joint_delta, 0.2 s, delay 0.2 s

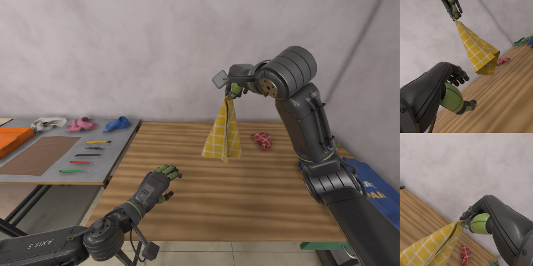R joints 71 18 -31 113 24 -100 34, 569 -93 1219, 50 8 -86, 85 14 51, 0, tips 14 46 124, 23 55 127, 4 44 123, -12 47 121, -28 49 109. L joints 40 60 -75 139 -28 -47 83, 430 87 965, 61 -34 -71, -61 37 -70, 49, tips 15 -15 124, 21 -79 125, 4 -79 125, -13 -80 122, -28 -82 109. Torso joints 423. Base. Head 0 36. Camera 126 1 1407, 80 0 -60, 0 -100 0

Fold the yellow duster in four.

Rt508539476i496472487m502494496r500500500l500501500 Lt500500500i500500500r500500500l500500500 E499500
